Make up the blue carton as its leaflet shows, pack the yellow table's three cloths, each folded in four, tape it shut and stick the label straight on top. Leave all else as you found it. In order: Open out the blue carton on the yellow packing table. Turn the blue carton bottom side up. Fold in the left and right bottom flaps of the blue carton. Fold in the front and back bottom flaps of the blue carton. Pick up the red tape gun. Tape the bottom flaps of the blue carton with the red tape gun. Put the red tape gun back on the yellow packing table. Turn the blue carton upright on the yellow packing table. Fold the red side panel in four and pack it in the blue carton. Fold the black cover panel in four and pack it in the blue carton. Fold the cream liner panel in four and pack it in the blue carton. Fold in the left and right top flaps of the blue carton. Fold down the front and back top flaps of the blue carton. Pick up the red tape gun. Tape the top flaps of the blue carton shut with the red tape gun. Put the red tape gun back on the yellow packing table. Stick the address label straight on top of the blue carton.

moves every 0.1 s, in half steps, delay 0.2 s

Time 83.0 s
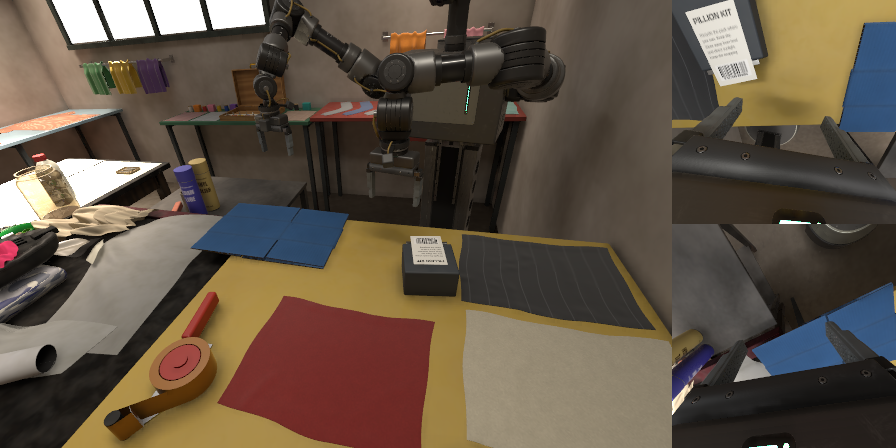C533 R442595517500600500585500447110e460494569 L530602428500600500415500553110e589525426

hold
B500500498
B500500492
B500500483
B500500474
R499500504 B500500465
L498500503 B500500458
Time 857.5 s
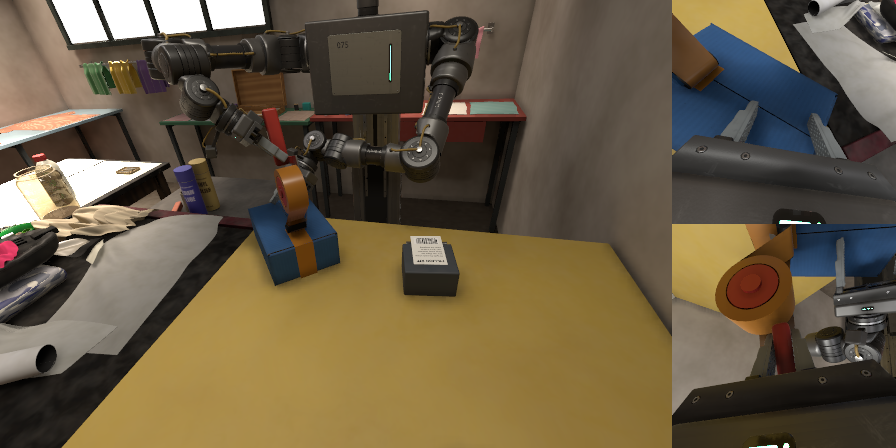C533 R464569431571570504462533586022e385514486 L449614452443562446431500572070e550583448

R488512516500500500500
R489512519500500500500
R490512517500500500500
R492512511
R494510505
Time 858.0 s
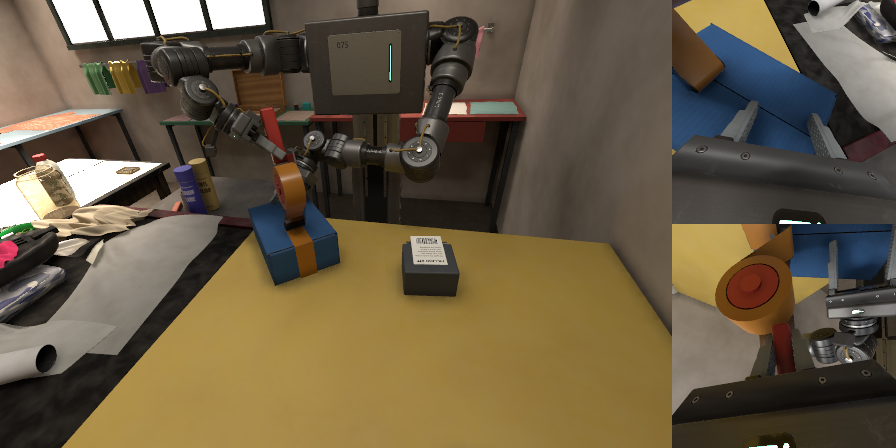C533 R461569435573569501463538585022e381516492 L449614452443562446431500572070e550583448

hold
hold
L502510497
L503500495503500495500
L505492496
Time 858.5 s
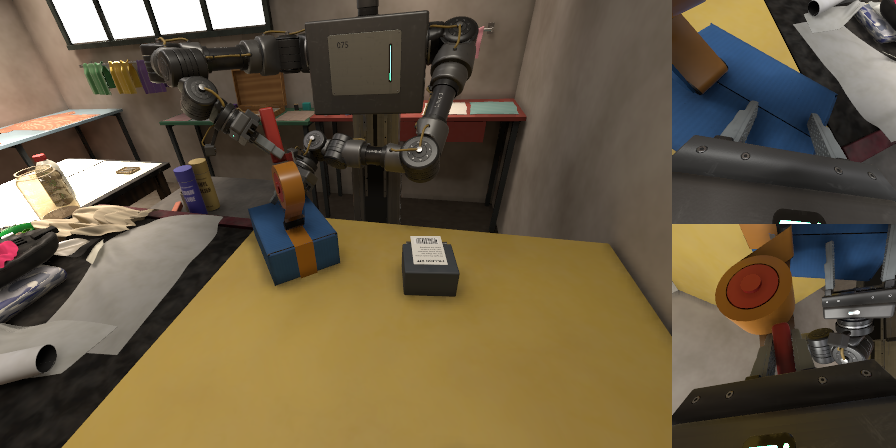C533 R461569436573568501463539584022e380516493 L450614452443563446431500572070e550584448

L507484497502500497470
L521486498502506497500
L535492493504512498500
L547498489504516498500
L547498489501516498500
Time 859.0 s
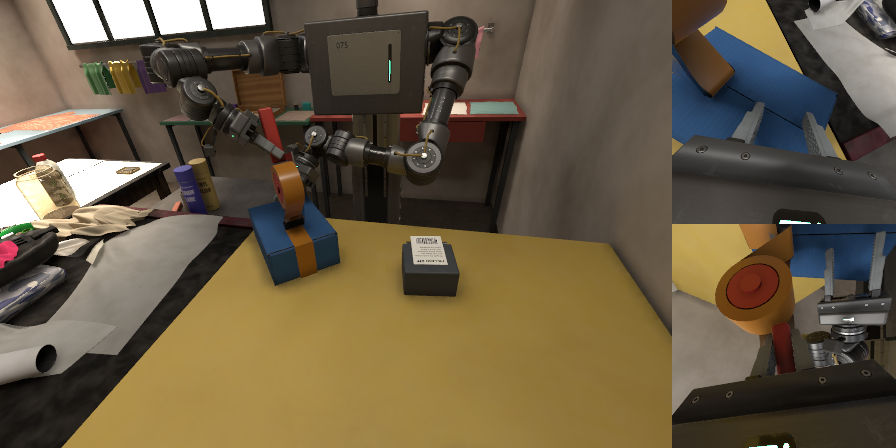C533 R461569436573568501463539584022e380516493 L455611451443566451435500576040e556590451

L546498491501516498500
L540498492501516498500
L526500494501510498500e522536548
Re503494495 Le503506507
Le493488483
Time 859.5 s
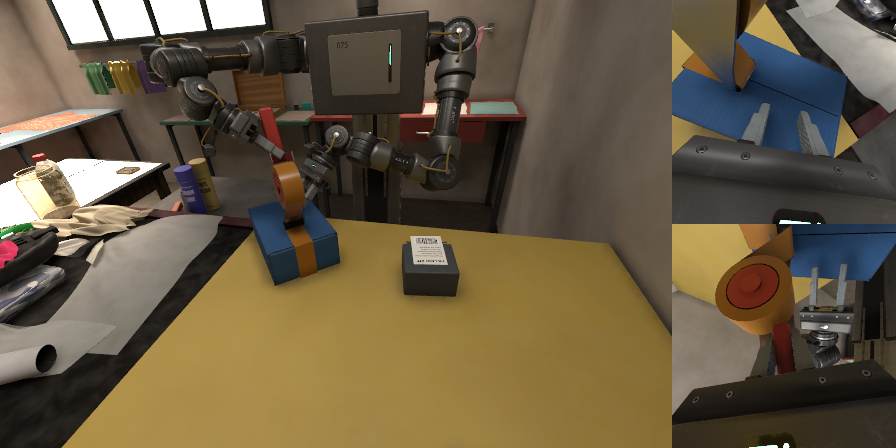C533 R461569436573568501463538584022e380516493 L464611449438567459445500583040e569603464

L499502494500500500490e493488485
L509502487501508498500e500510517
L522506476501514498500e503534561
L529508469502518497500e493542586
L529510469501518498500e478530578
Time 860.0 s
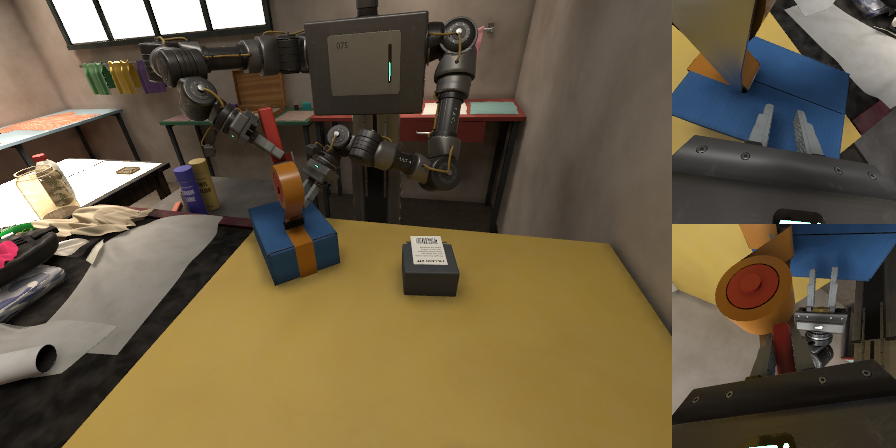C533 R461569436573568501463538584022e380515493 L467611446436568463450500587030e569604466

L520512480501512498500e489514539
L510516490
L501514496
L500514500
L500516500
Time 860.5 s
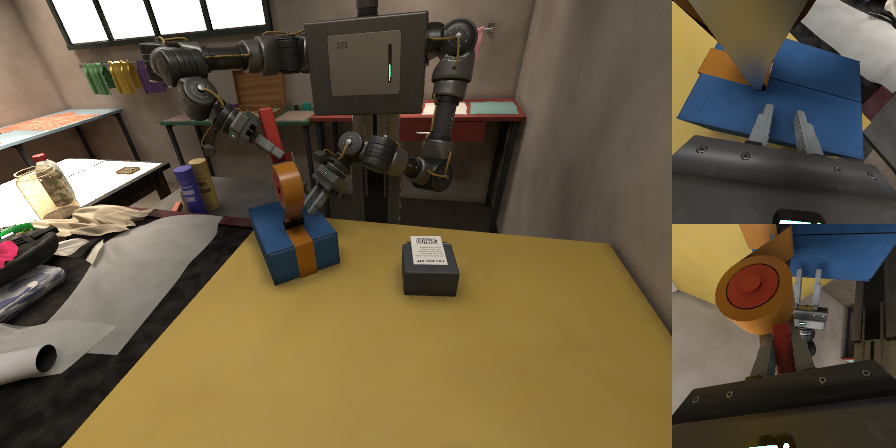C533 R461569436573568501463538584022e380515493 L471614442434569469457500590030e568608475

L501520498
hold
hold
L500520497
hold
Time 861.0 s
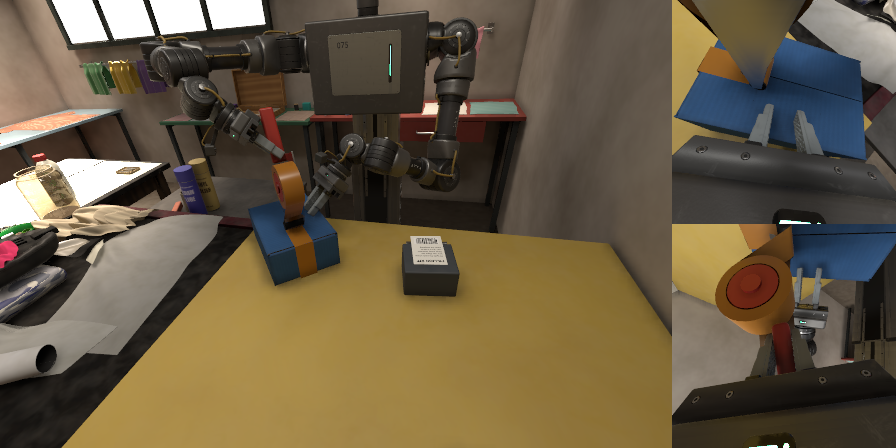C533 R461569436573569501463539584022e380515493 L471614443433567468457500590030e572608473

hold
R495512507503500502500
R492512514502500501500
R488512521500500500500
R488512521
R488512521502500501500
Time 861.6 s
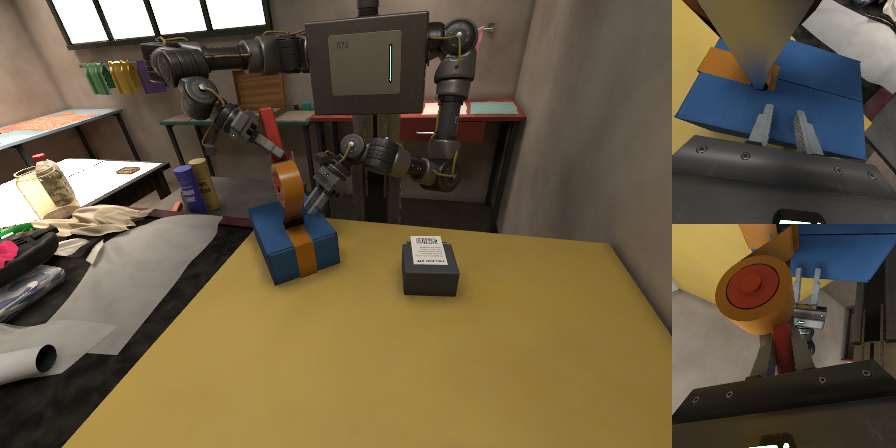C533 R460569439573568499463541583022e379516496 L471614443433567468457500590030e572608473

R489512519502500501500
R489512519500500500500
R489512519
R489512519502500501500
R489512522502500501500
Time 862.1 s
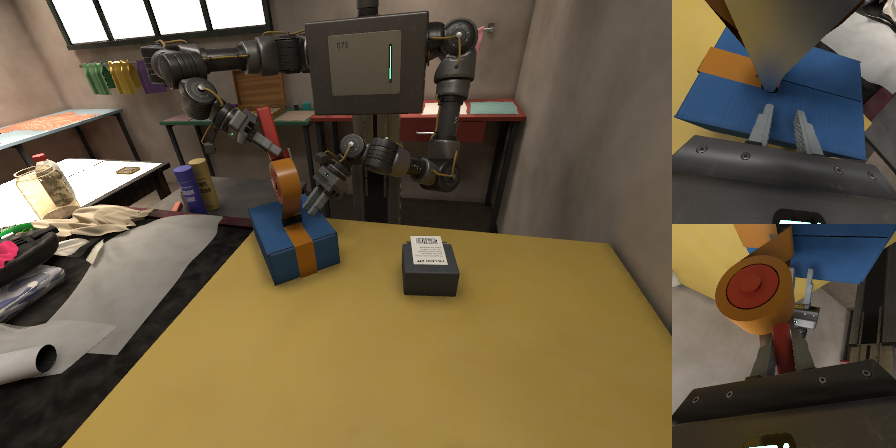C533 R458570444575566496464545582022e375518503 L471614443433567468457500590030e572608473

R489512522502500501500
R489512519502500501500
R489512519502500501500
R489512519500500500500
R488512521
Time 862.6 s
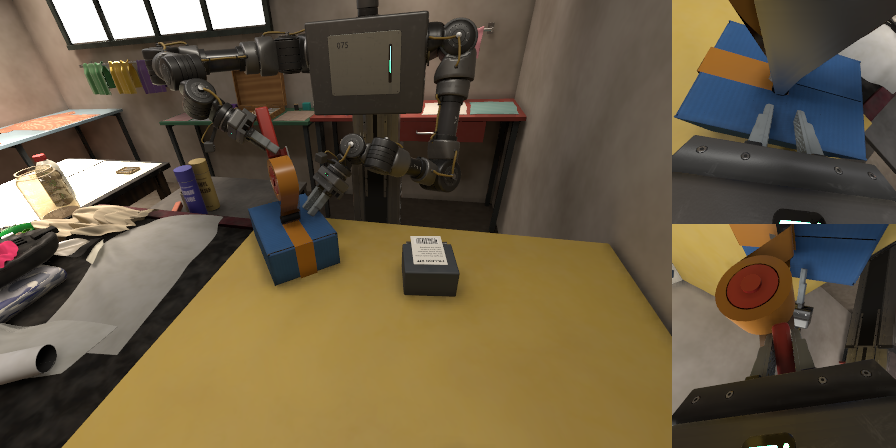C533 R456570449576565494465549580022e372519509 L471614443433567468457500590030e572608473

R489512522502500501500
R489514522500500500500
R489514522500500500500
R488514521503500500500
R488514521503500500500
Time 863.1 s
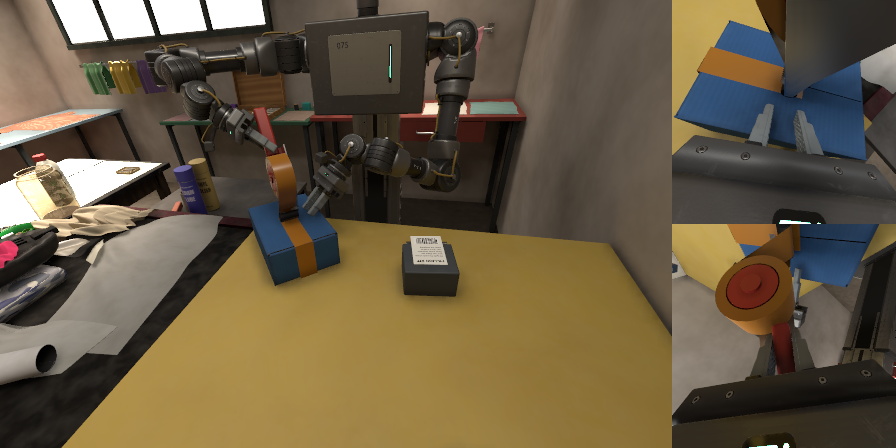C533 R453571454577563490466554577022e370521517 L471614443433567468457500590030e572608473

R489514522502500501500
R489514522502500501500
R488514521502500501500
R488514521502500501500
R488514523503500502500
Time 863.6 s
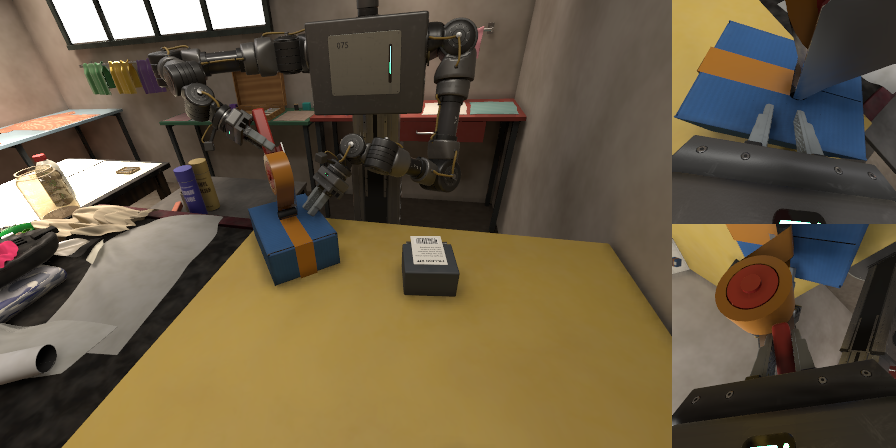C533 R451572459579560487467558574022e368522525 L471614443433567468457500590030e572608473

R488514523503500502500
R489514522503500500500
R488514521503500500500
R489514522502500501500
R489512522503500502500
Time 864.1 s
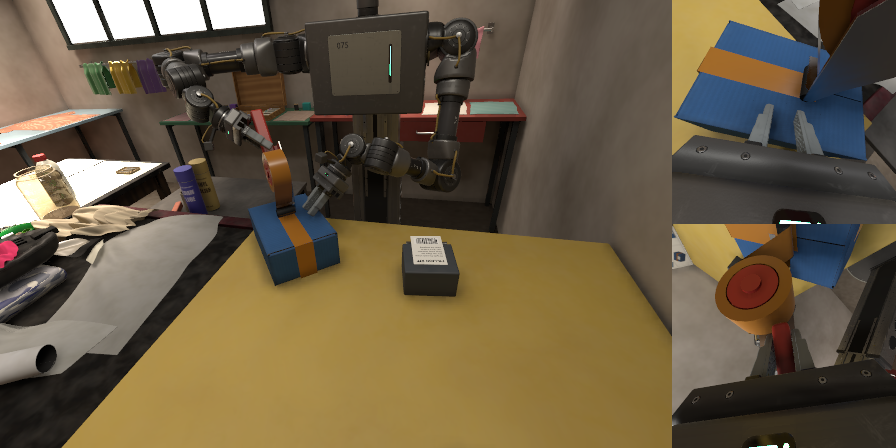C533 R448573464580558484469562572022e367523534 L471614443433567468457500590030e572608473

R489512522503500502500
R488512521503500500500
R489514522502500501500
R489512522502500501500
hold
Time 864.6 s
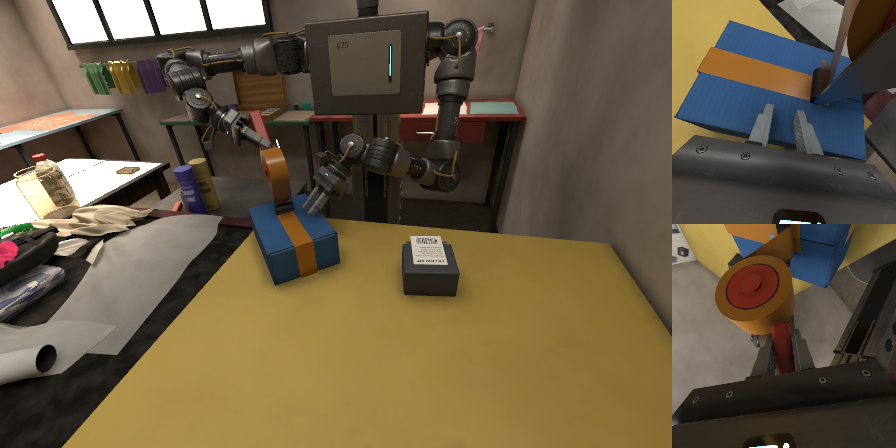C533 R446574470581556482470566569022e366524542 L471614443433567468457500590030e572608473

hold
R497508500
hold
hold
R495510507504500501500
R492512514503500500500
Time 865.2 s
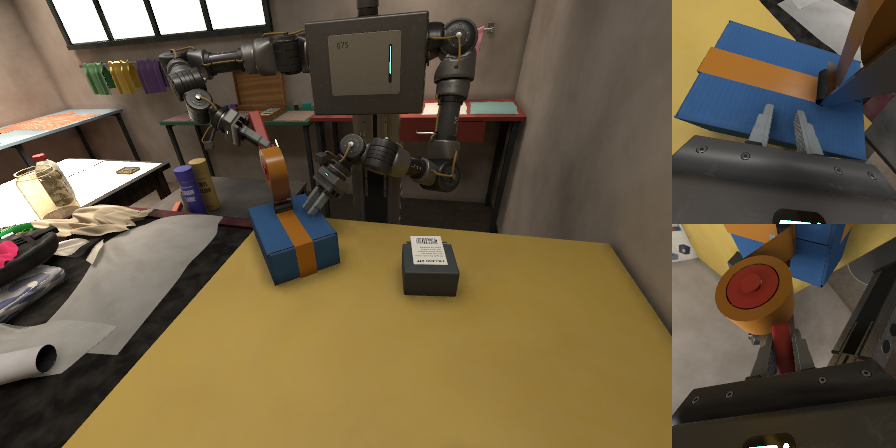C533 R445575472581555481470567568022e366524544 L471614443433567468457500590030e572608473

R490514520502500501500
R489514522502500501500
R488514521502500501500
R489514519502500501500
R489514519
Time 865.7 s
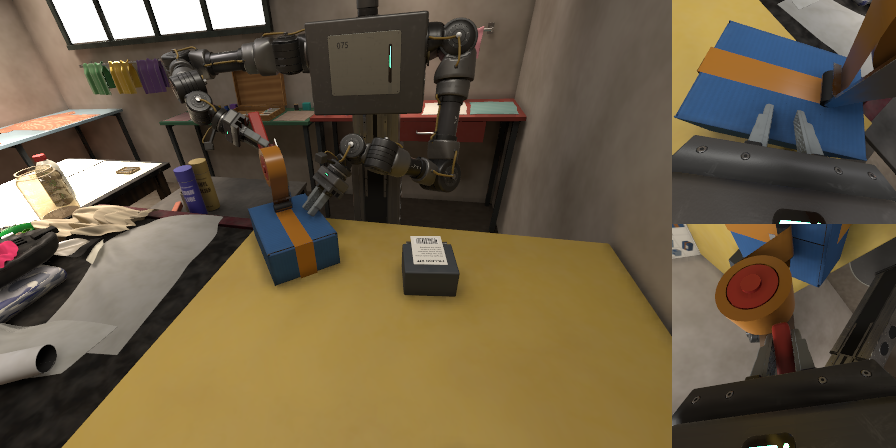C533 R443576476582552478472571565022e367524551 L471614443433567468457500590030e572608473

R490514520503500500500
R490514520503500500500
R490514520503500502500
R489514519503498502500
R489514519502500501500
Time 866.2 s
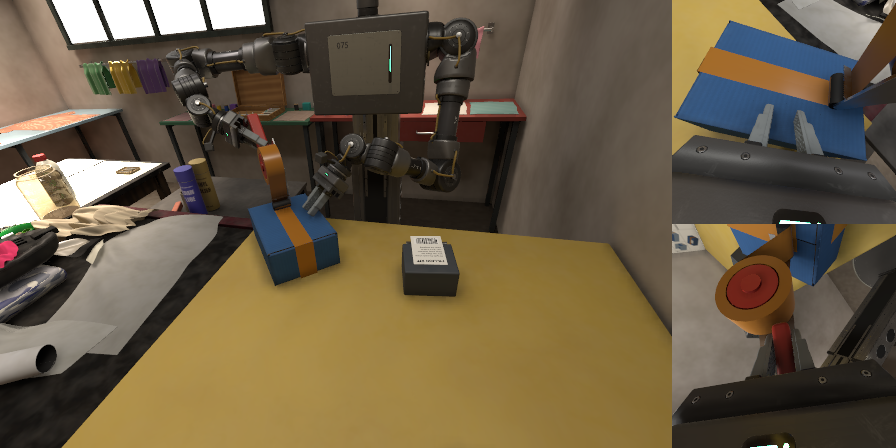C533 R442577480583550476473574561022e367524558 L471614443433567468457500590030e572608473

R488514521503500500500
R489514522504500501500
R490514520503500502500
R490514520503500502500
R489514519504500501500
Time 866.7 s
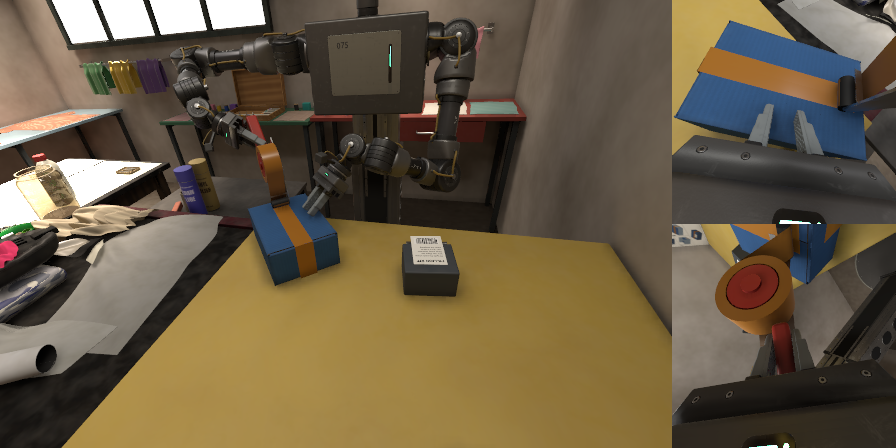C533 R439579486584547474475578558022e369523565 L471614443433567468457500590030e572608473

R489514519503500500500
R489514519502500501500
R489514519503500502500
hold
R497508505
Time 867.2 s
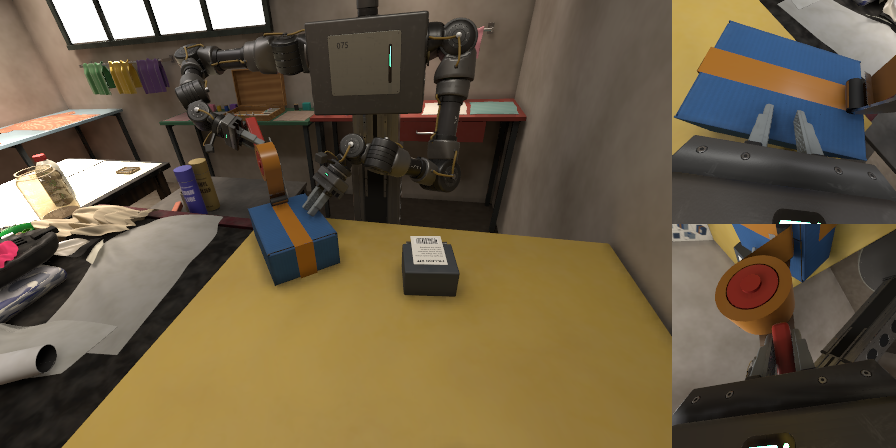C533 R437580491585544472476581554022e370522571 L471614443433567468457500590030e572608473

hold
hold
hold
R496510502506500502500
R494510505
R493510510506500502500
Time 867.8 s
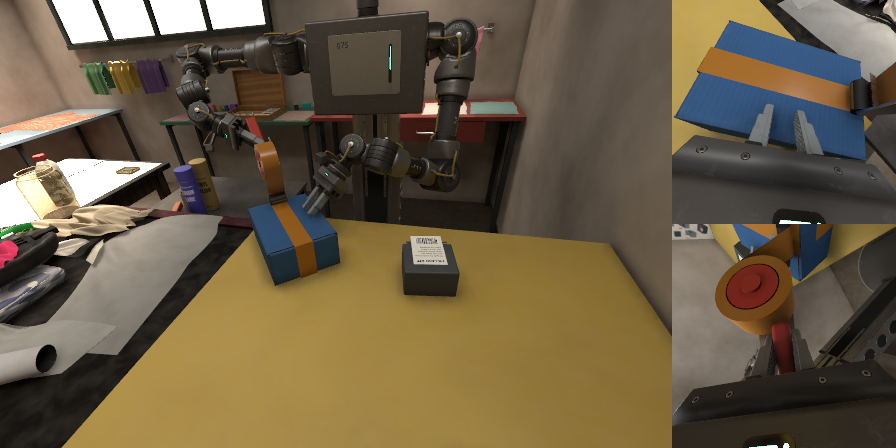C533 R437581492585544472476581553022e371522572 L471614443433567468457500590030e572608473

R493510510
R495510511506500502500
R495510511
R493510510506500502500
R493510510
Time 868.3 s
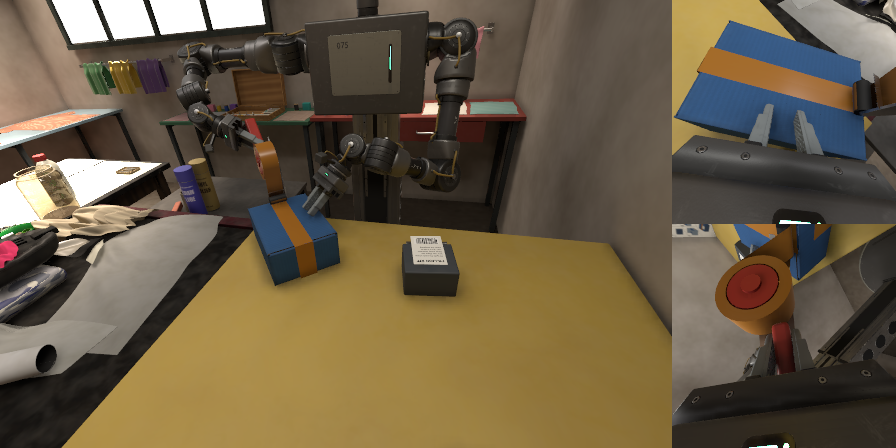C533 R436581494586542471477583552022e371521574 L471614443433567468457500590030e572608473

R494510508506500502500e503508507
R494510508e503506507
R494510508
R494510508508500503500
R494510508
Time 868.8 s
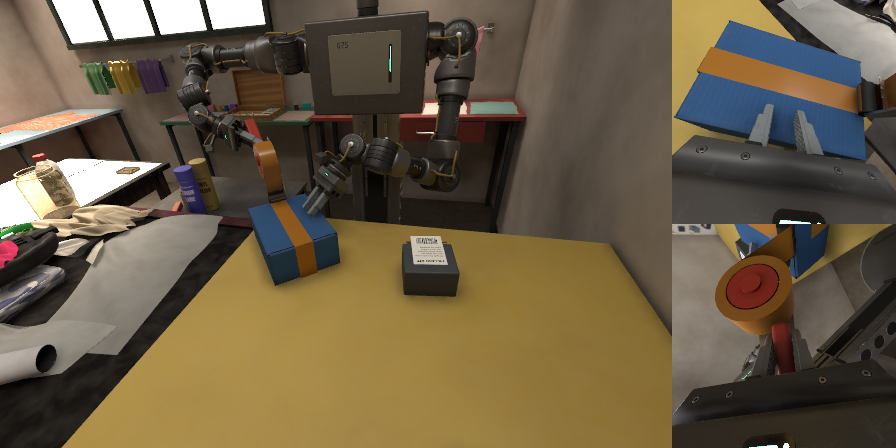C533 R434582496586541470478584550022e372522577 L471614443433567468457500590030e572608472

R494512508508500503500
R495514507
R498514503
R498512499
R498514499
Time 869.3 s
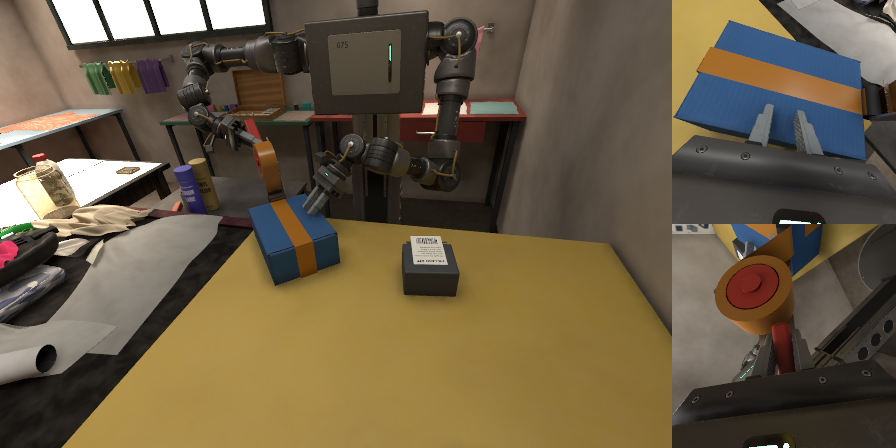C533 R433583499586542471477583551022e373521578 L471614443433567468457500590030e572608472

R498516496
R499518494506502502500
R501520491
R503522490
R502524487
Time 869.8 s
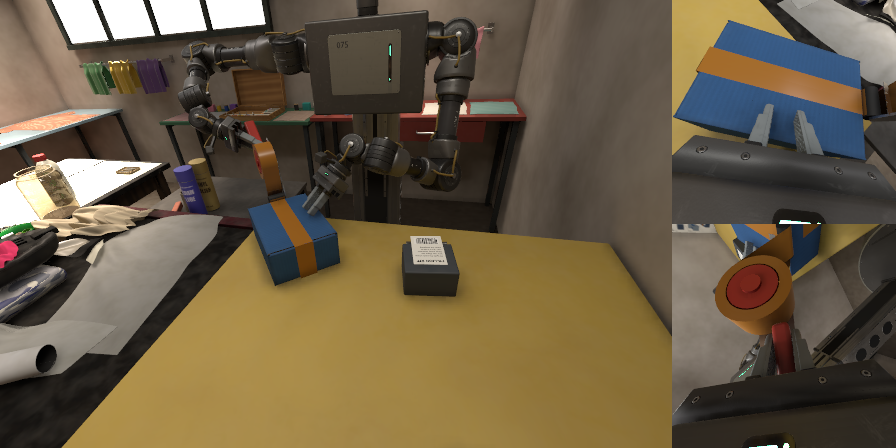C533 R433584500587540470478585549022e373521578 L471614443433567468457500590030e572608472

R503526485
R504526484
R503526485
R502526487
R502528487
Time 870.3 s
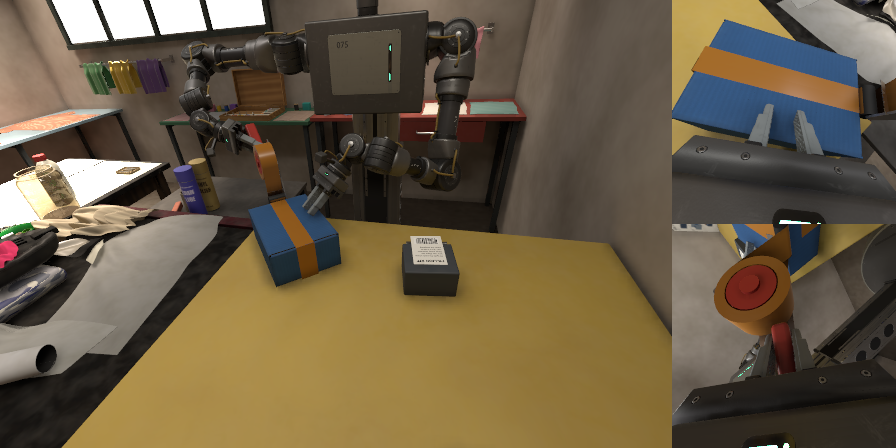C533 R433586500587538469479585548023e372522577 L471614443433567468457500590030e572608472

hold
hold
hold
hold
hold
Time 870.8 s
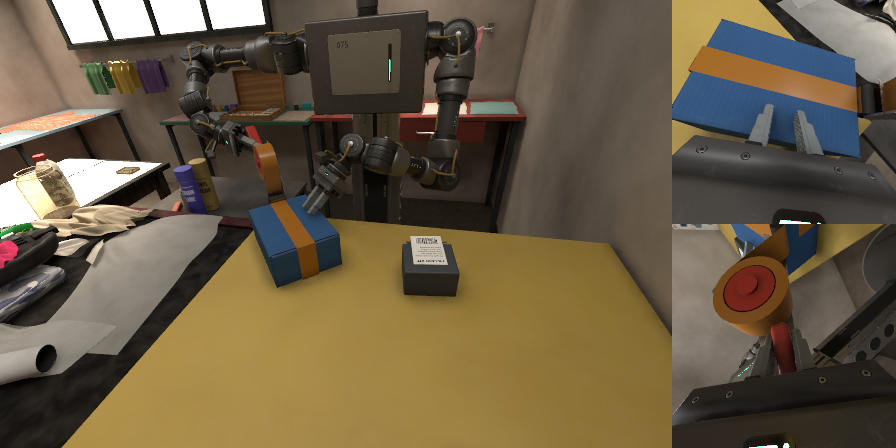C533 R433587500588537470480586547023e372522576 L471614443433567468457500590030e572608472

hold
hold
hold
R502514487
R503512485
R503510485
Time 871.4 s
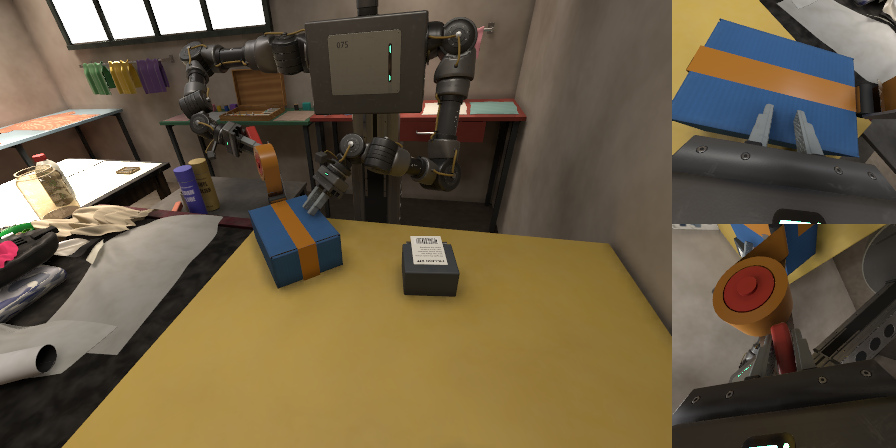C533 R433587500588538470480586548023e372522576 L471614443433567468457500590030e572608472

R502508484
R502506484
R503504485
R502504487
R501504488
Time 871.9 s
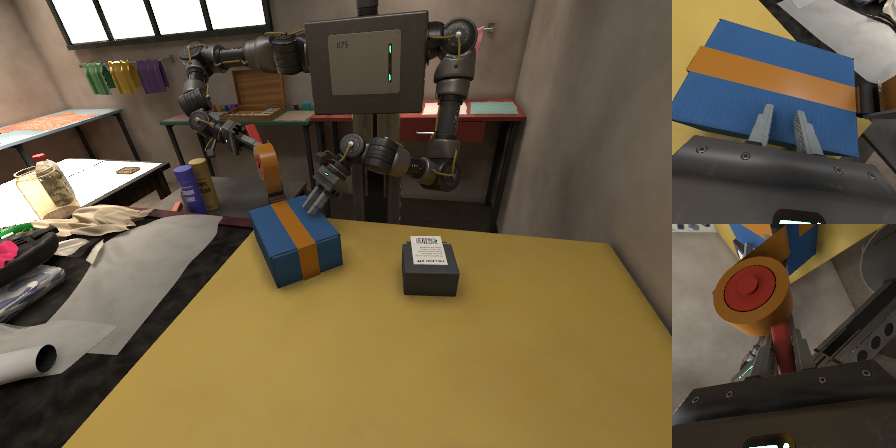C533 R434585498587540470479584549023e372522576 L471614443433567468457500590030e572608472

hold
R503508492
hold
R500498497
hold
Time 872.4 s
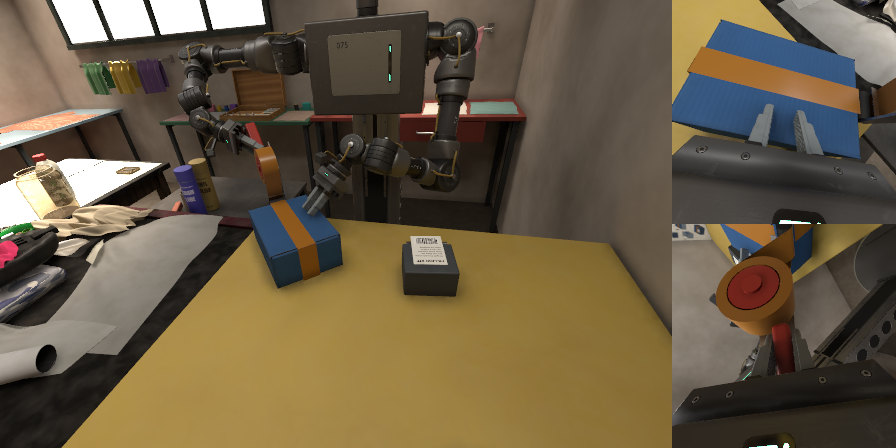C533 R434586497586543471477581553022e372522575 L471614442433567468457500590030e572608472

R500500497497500498500
R501500496
R500502493
R501502491
R501502491
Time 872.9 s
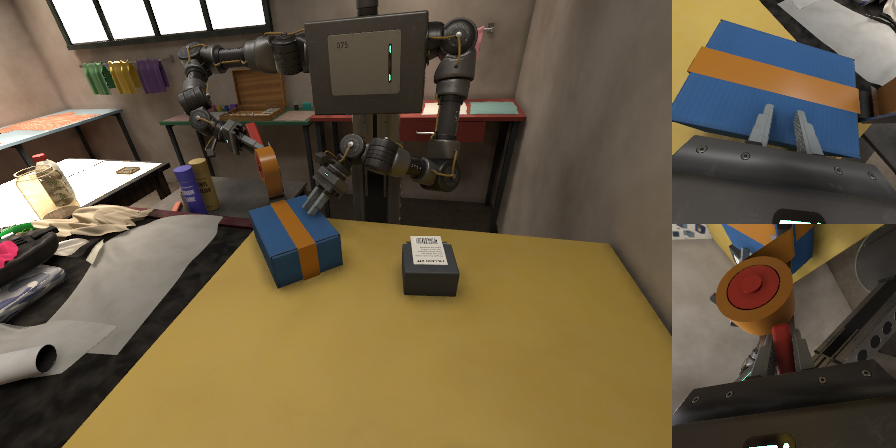C533 R434586497586543471477582553022e371522574 L471614443433567468457500590030e572608472

R503500490
hold
hold
hold
R503502492
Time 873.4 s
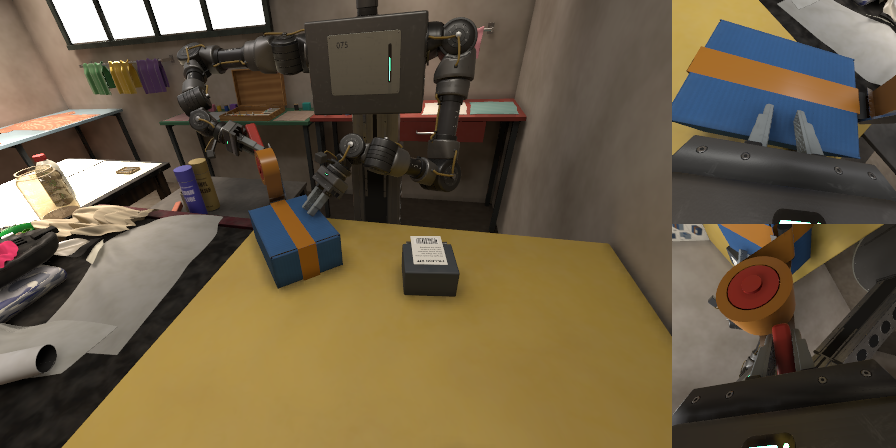C533 R434587496585544472476581554022e371522573 L471614443433567468457500590030e572608472

R503506492
R503508490
R503506490
R501508491
R501510491
R501512491
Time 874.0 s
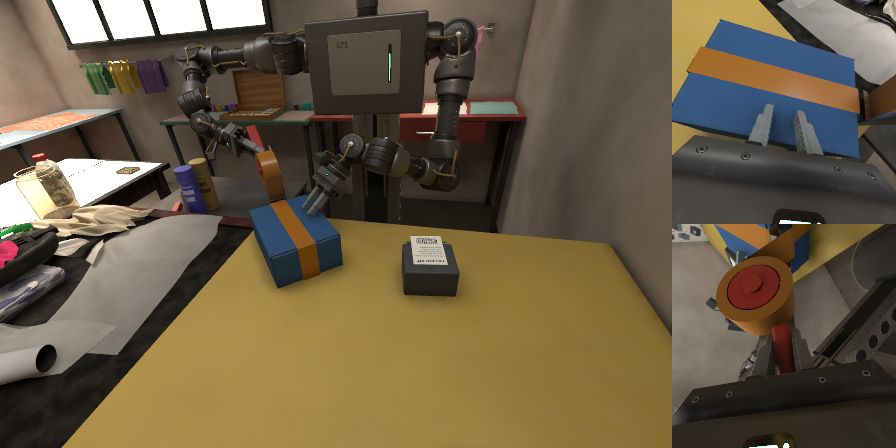C533 R435589496585544473476580555022e370523571 L471614443433567468457500590030e572608472

R501514491
R501514491
R501512491
R501512491
R501512491
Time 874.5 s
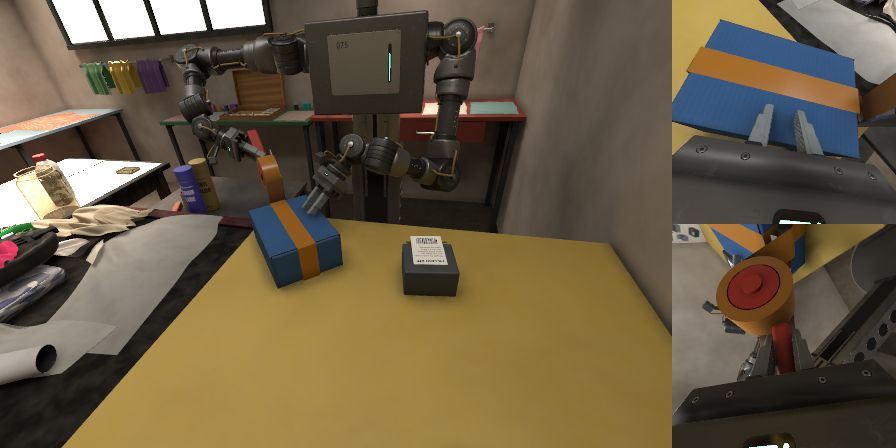C533 R435593496585544472476580554022e370524569 L471614443433567468457500590030e572608472

R501512491
R501512491
R503514492
R503514492
R501512491
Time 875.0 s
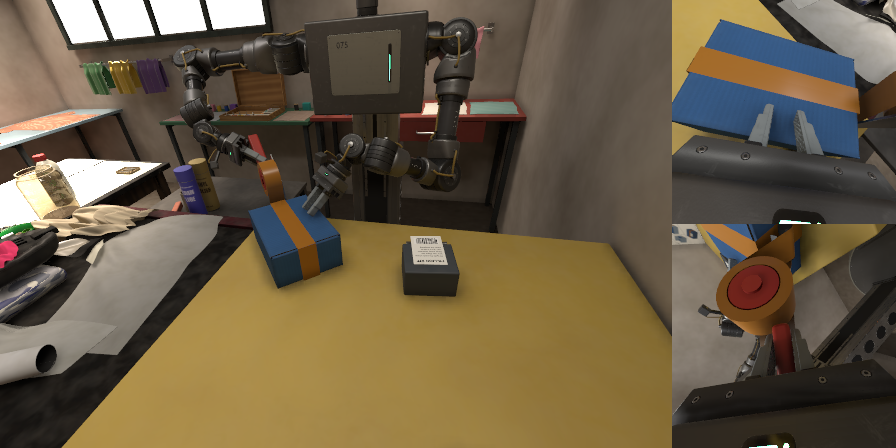C533 R435597496585544472476580554022e369525567 L471614443433567468457500590030e572608472

R501510491
R501506491
hold
hold
hold
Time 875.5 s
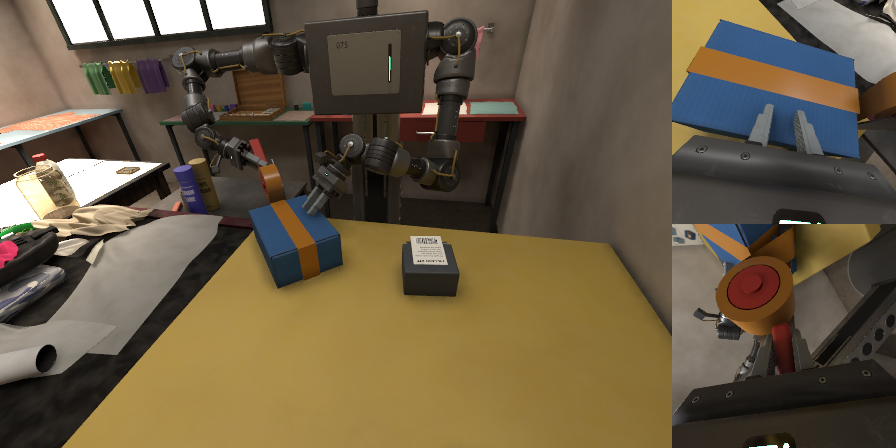C533 R435600496585544472476580554022e369525565 L471614443433567468457500590030e572608472

R505492486498500499500
R507486480503500502500
R509484477506500502500
R509484477506502502500
R508484479506502502500
R508484479506502502500
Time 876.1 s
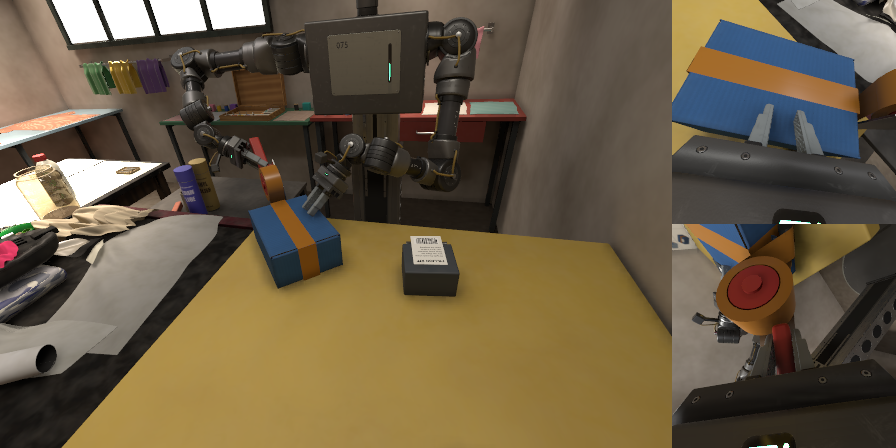C533 R436599494584549476473576560022e368525563 L471614443433567468457500590030e572608472

R506484477506500502500
R506484477508500503500
R509486477508500503500
R509486477508502503500
R510488475509502501500
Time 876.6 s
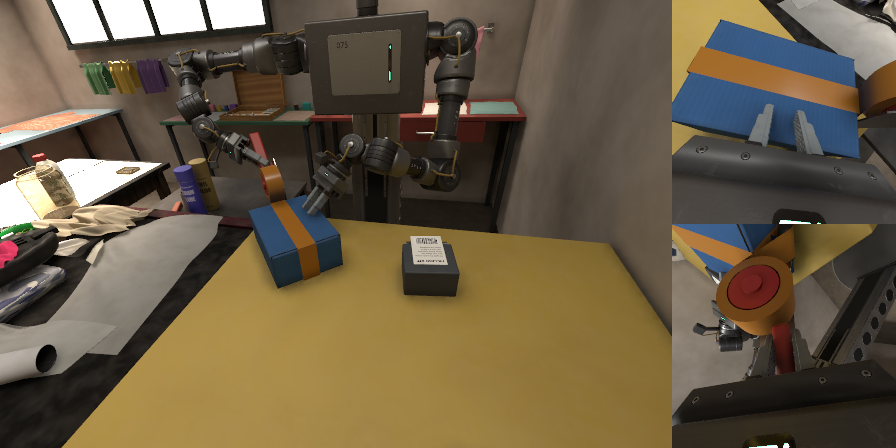C533 R437595490581556482469567568022e367525557 L471614443433567468457500590030e572608472

R509490474507502500500
R508494479503502500500
hold
hold
hold
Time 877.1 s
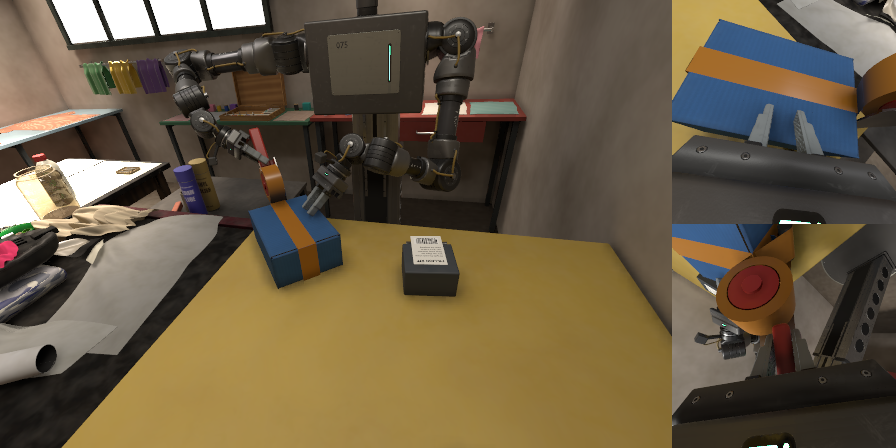C533 R438593487579560487467559574022e367526553 L470614443433567468457500590030e572608472

hold
hold
R503502492492500497500
R501504496
R501504498491500496500
R500502500
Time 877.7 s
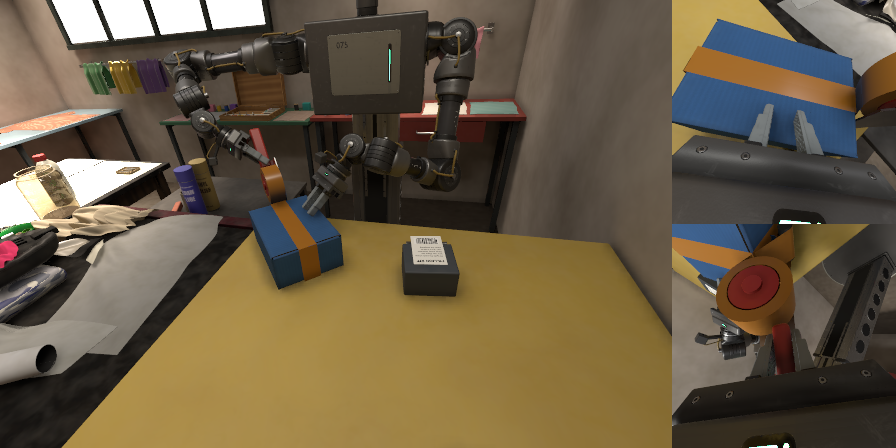C533 R438593487579560486467560573022e367526553 L470614443433567468457500590030e572608472

R499502502493500495500
R497502505493500495500
R495504507493500495500
R495504507495500497500
R495502507494500498500
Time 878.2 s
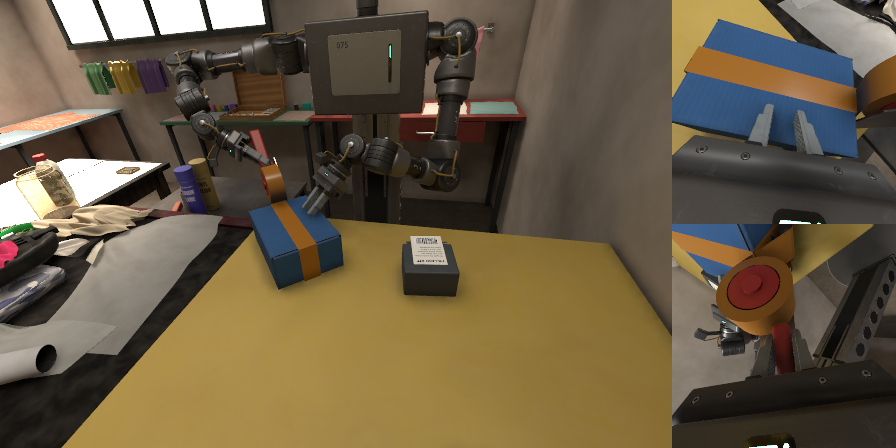C533 R438594489581557483469565570022e367526556 L471614442433567468457500590030e572608472

R495502507
R495502507495500497500
R495502507495500497500
R494502508
R495502507496500499500
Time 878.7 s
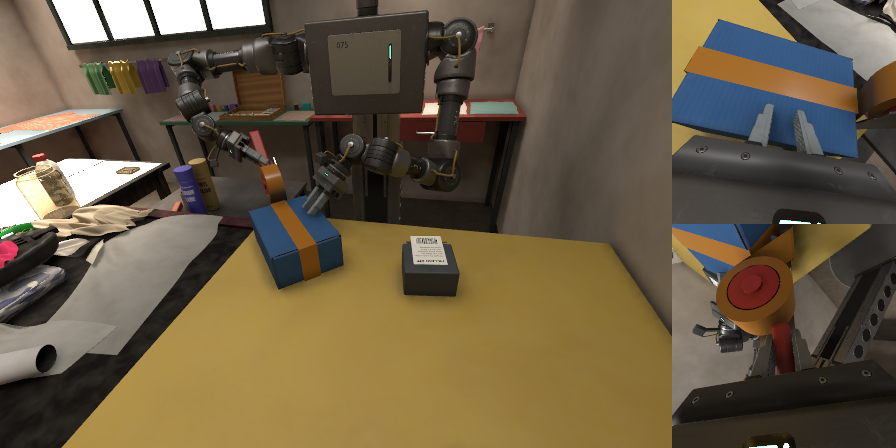C533 R437595491581555481470567568022e368525560 L471614443433567468457500590030e572608472

R495502507495500497500
R495502507493500495500
R494502508
R495502507494500498500
R495502507
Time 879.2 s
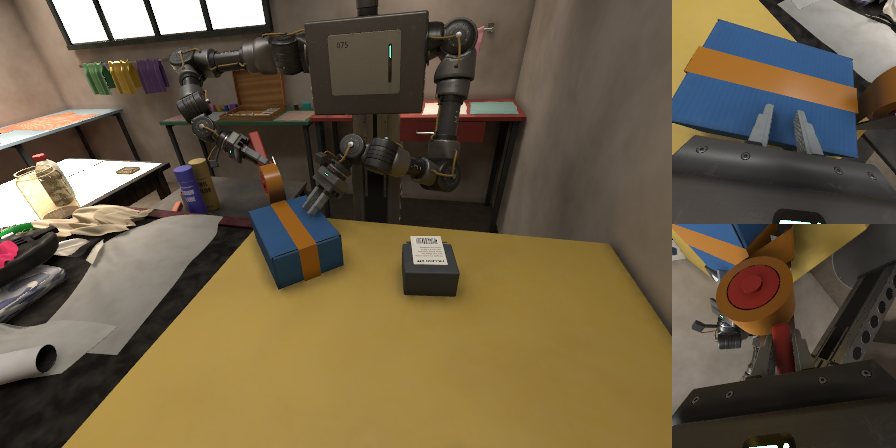C533 R436596494582553480471570565022e368525563 L471614443433567468457500590030e572608472

R495504507495500497500
R495504507495500497500
R495502507495500497500
R495502507494500498500
R495502507494500498500
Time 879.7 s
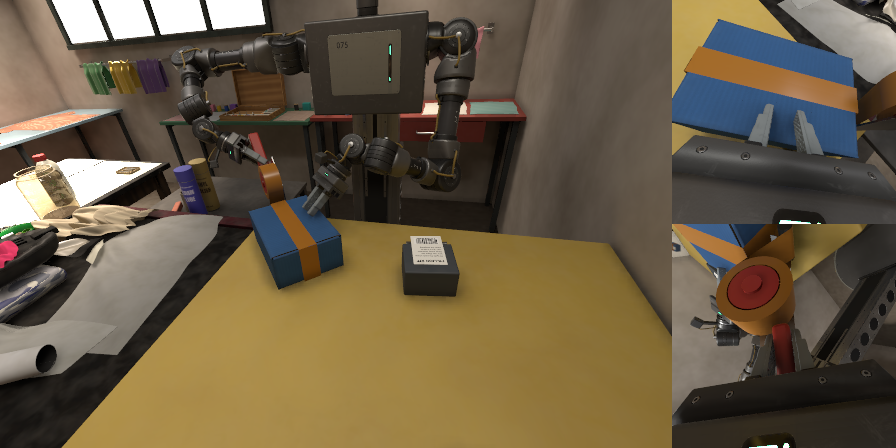C533 R435597496583551478472572563022e369524565 L471614443433567468457500590030e572608472

R494502508495500497500
R494502508495500497500
R495502507
R495502507494500498500
R495502507495500497500
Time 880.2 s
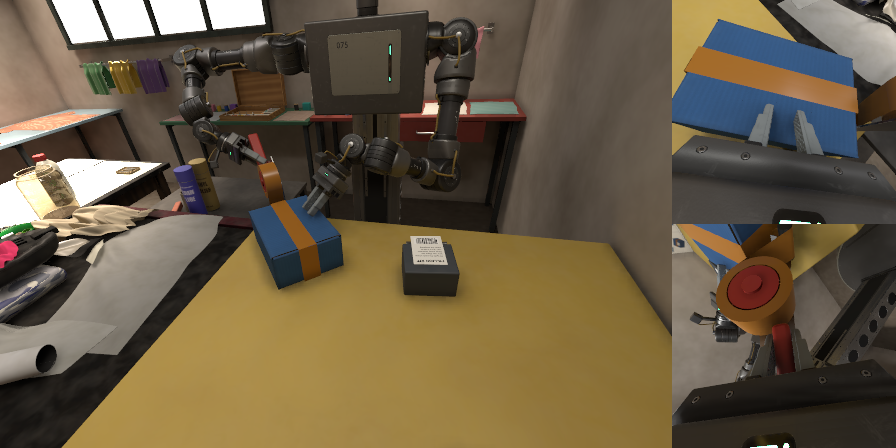C533 R434598498584549476473575561022e369524568 L471614443433567468457500590030e572608472

R495502507495500497500
R498502503
hold
hold
R500498497
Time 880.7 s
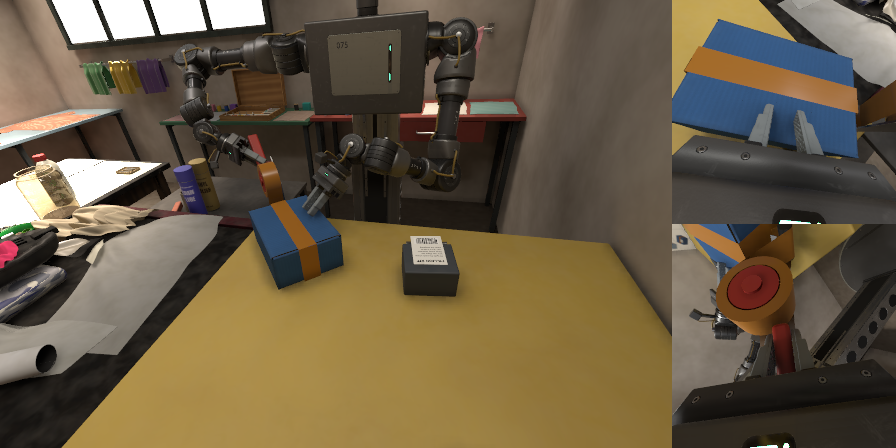C533 R433598500584548475474577559022e370523569 L471614443433567468457500590030e572608472

hold
hold
hold
R501496496
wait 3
R497490500
R495482504500500500500
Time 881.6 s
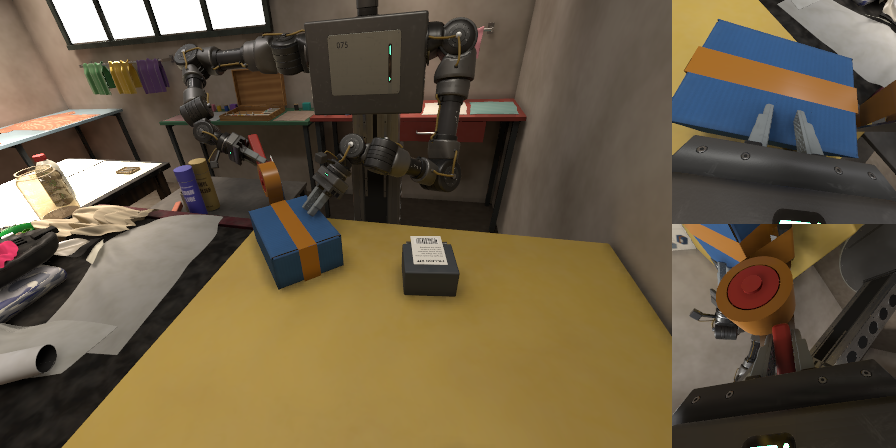C533 R433598499584548475474577559022e370523569 L471614443433567468457500590030e572608472

R494476508502500501500
R495476507e507498525
R494476505501500498500e505500523
R495476504501500498500e508500520
R494476501503500500500
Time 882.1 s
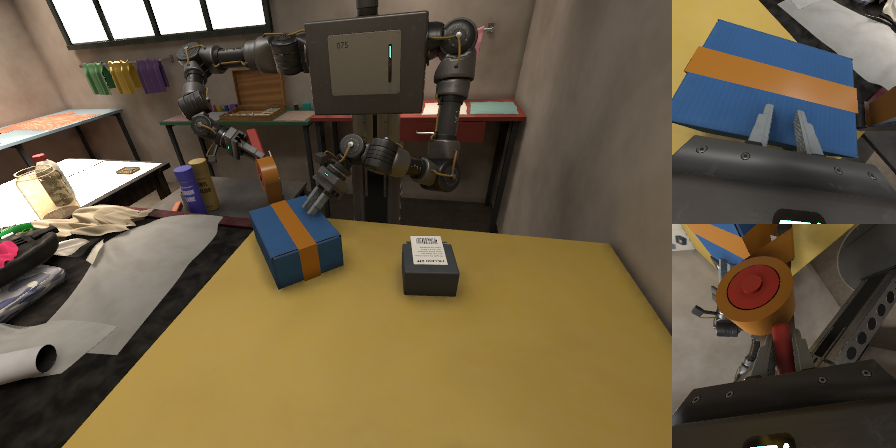C533 R432593501584549476473575560022e371522574 L471614443433567468457500590030e572608472

R496474495502500501500
R494472491502500501500
R494472491503500500500
R496472492503500500500
R496474492503500500500
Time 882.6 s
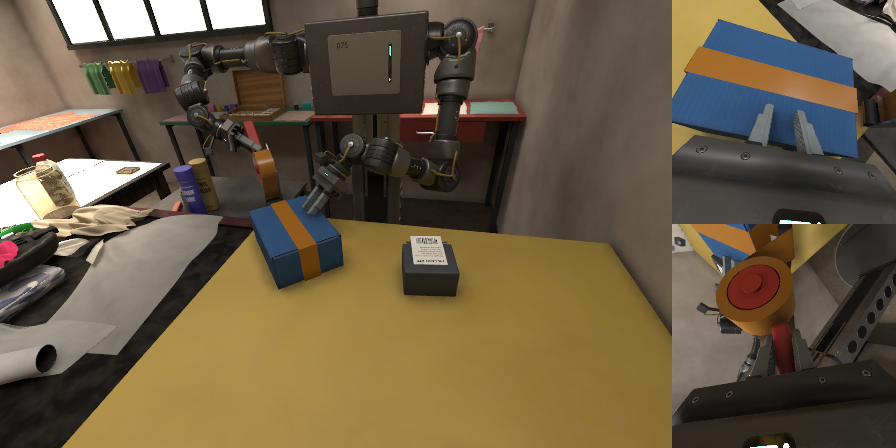C533 R431586501583551477472573563022e372522576 L471614443433567468457500590030e572608472

R494472491
R496472492503500500500
R496472492
R497474490502500501500
R496474492502500501500
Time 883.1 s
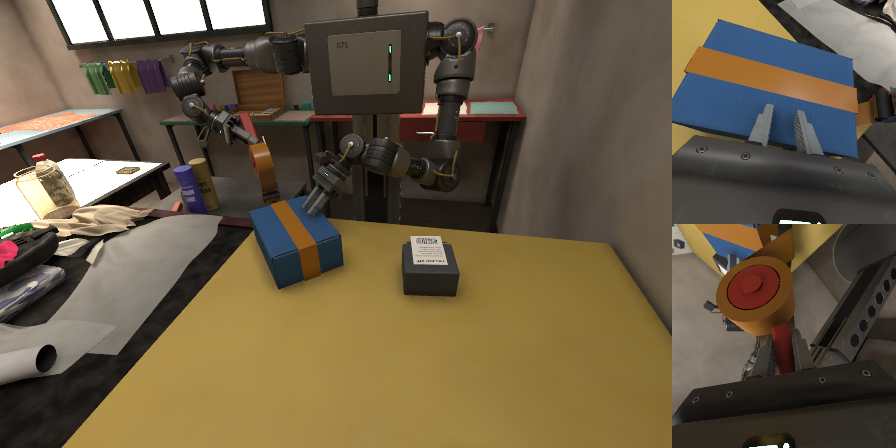C533 R430580500582553479471570565022e372521577 L471614443433567468457500590030e572608472

R496472492503500500500
R494472491503500500500
R495474489
R497484493500500500500
hold
